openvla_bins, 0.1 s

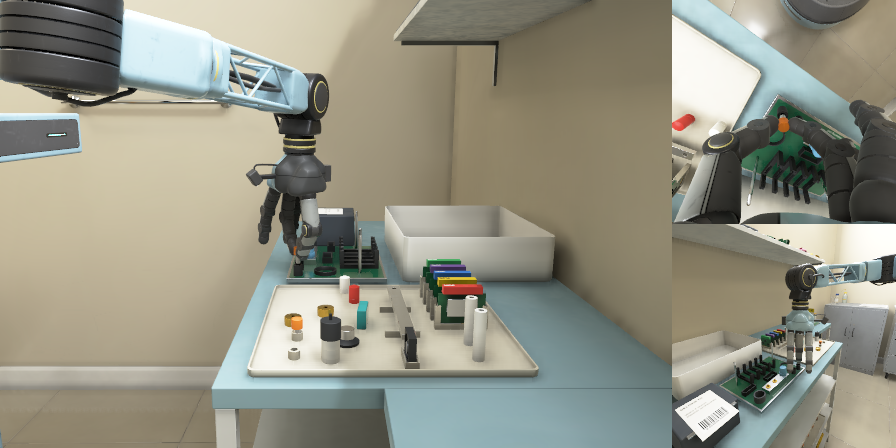R -72 41 1057, -3 97 25, -50 -23 83, 10, tips 0 -18 175, 30 94 176, 0 15 178, -30 94 176. Camera 321, 0 -98 -20

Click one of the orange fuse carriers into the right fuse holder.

128 130 129 128 128 128 0 128 128 128 128 128 128 128 128 128 128 128 128
